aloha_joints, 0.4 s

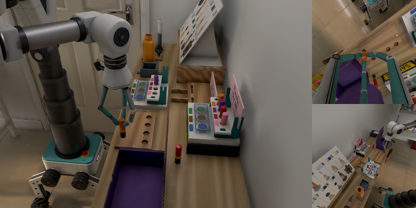R joints 75 82 -85 133 81 -84 25, 406 -373 953, 0 0 -100, 90 43 0, 14, tips 0 -12 199, 11 7 199, -12 7 199. Torso joints 417. Base. Camera 572 -964 1486, -8 79 -61, 99 10 1
[1.317, 1.433, -1.480, 2.316, 1.422, -1.472, 0.441, 0.08, 0.000, -0.012, 0.199, 0.011, 0.007, 0.199, -0.012, 0.007, 0.199, 0.417, 0.000, 0.000, 0.000]

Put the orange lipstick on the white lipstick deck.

[1.420, 1.185, -1.443, 2.349, 1.510, -1.603, 0.709, 0.00, 0.000, 0.000, 0.194, -0.005, -0.002, 0.193, 0.005, -0.003, 0.192, 0.417, 0.000, 0.000, 0.000]
